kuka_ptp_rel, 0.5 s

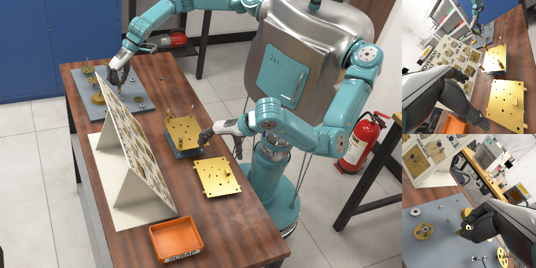R joints 51 69 -52 92 60 -50 24, 539 -437 921, 0 0 -100, 100 0 0, 5, tips 15 36 124, 25 53 126, 7 58 125. L joints 61 18 -27 84 62 -94 -29, 559 122 1032, 0 0 -100, -42 91 0, 96, tips 15 12 123, 21 -106 124, 4 -106 125. Torso joints 330. Base. Camera 1267 646 1892, -55 -48 -68, -73 67 12

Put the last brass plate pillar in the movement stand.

R: PTP_REL {A1 0.34, A2 0.61, A3 0.39, A4 2.97, A5 -1.00, A6 -1.86, A7 2.40}
R: GRIP(0.0)
L: PTP_REL {A1 -0.03, A2 0.04, A3 0.03, A4 0.06, A5 0.02, A6 -0.01, A7 0.01}
